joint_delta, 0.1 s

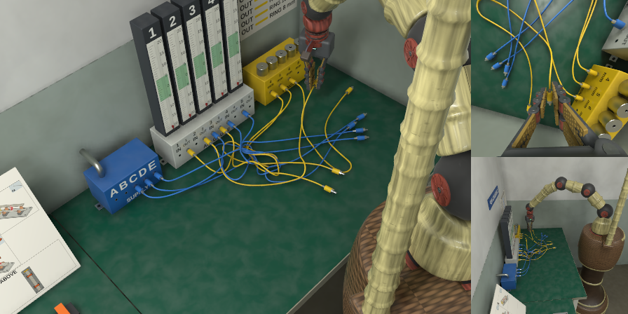R joints 6 48 24 64 -3 40 41, 756 -89 107, 5 -4 -100, 70 71 1, 12. Torso joints 330. Base. Camera -370 520 1186, 64 -19 -74, -35 -93 -6

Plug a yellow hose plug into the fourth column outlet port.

R469475510526508489403488 B500500500
